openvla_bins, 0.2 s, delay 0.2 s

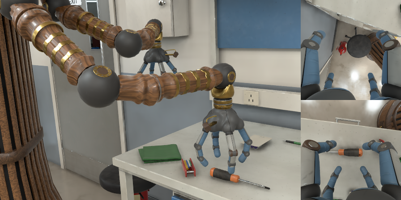R 244 198 1134, 6 97 22, -12 -21 97, 115, tips 0 -72 179, 62 0 179, 0 62 179, -62 0 179. L 39 -90 1757, 7 97 21, 30 18 -94, 195, tips 0 110 179, 110 0 179, 0 -110 179, -110 0 179. Camera 531, -6 -97 -22

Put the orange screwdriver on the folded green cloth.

128 128 128 128 128 129 111 128 134 128 128 128 128 128 128 128 128 128 128 106 123 157 127 119 126 255 128 128 128 128 128 128 128 128 128 128 128 128
